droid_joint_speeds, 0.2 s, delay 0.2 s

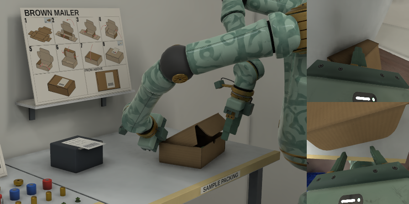R joints 117 -6 -137 128 78 -59 159, 314 -42 894, 26 -2 -97, -5 -100 0, 71. L joints 82 15 -125 57 -15 50 145, 517 -4 844, -11 -81 -58, -7 -57 82, 0. Torso joints 354. Base. Camera -97 1425 1280, 41 -89 -19, -91 -42 1

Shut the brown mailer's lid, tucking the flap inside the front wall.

[0.00, -0.01, 0.01, 0.00, 0.01, 0.00, 0.00, 0.36, 0.00, 0.01, 0.00, 0.02, 0.00, -0.01, 0.00, 1.00, 0.000, 0.000, 0.000, 0.00]
